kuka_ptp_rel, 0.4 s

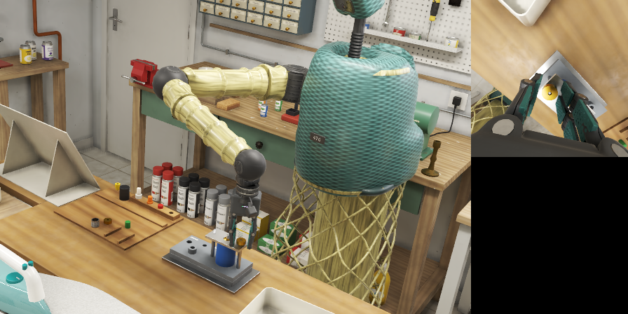R joints 96 18 78 99 -86 -79 -136, 691 109 143, 0 0 -100, 59 -81 0, 37. Torso joints 691. Camera 1878 1053 1042, -70 -59 -39, -67 74 9

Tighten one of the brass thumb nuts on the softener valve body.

PTP_REL {A1 0.04, A2 0.03, A3 -0.04, A4 0.11, A5 0.00, A6 0.04, A7 -0.23}
GRIP(14.4)
